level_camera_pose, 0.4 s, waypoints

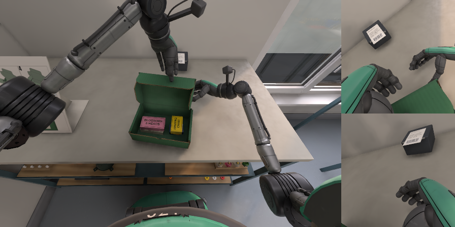R 89 425 430, -85 51 -15, -9 14 99, 72, tips 15 4 124, 21 90 126, 4 90 125, -13 90 122, -27 90 109. L 12 279 382, 13 94 -31, -17 -29 -94, 45, tips 15 -17 124, 21 -76 125, 4 -76 125, -12 -77 122, -27 -79 109. Base. Head -6 46. Camera 1282, 1 80 60, 100 -1 0
R522606357415551485491514599072t500500500i500500500m500500500r500500500l500500500 L503570345513594469483471406045t500500500i500500500m500500500r500500500l500500500 B500500500 E500500

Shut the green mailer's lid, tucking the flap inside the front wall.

R505614355418555483490516598073t500499500i500501500m500501500r500501500l499503499 L503570346513594470483472406040t500496500l500501500 E501500
